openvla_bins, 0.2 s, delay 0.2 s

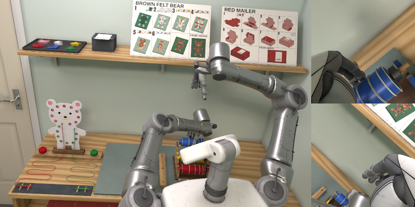R 194 -55 1182, -7 89 45, -18 -46 87, 104, tips 9 -10 133, 25 112 135, 6 113 135, -11 113 131. L 220 231 1553, -17 93 32, 3 33 -95, 46, tips 14 -20 134, 26 -81 135, 7 -83 136, -11 -46 60. Base. Camera 1058, 7 -89 -46

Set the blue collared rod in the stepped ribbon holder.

128 128 128 128 128 128 255 128 128 128 128 128 128 128 128 128 128 128 128 127 136 132 128 128 128 77 128 136 130 129 124 129 128 123 129 128 128 128 128 128 128
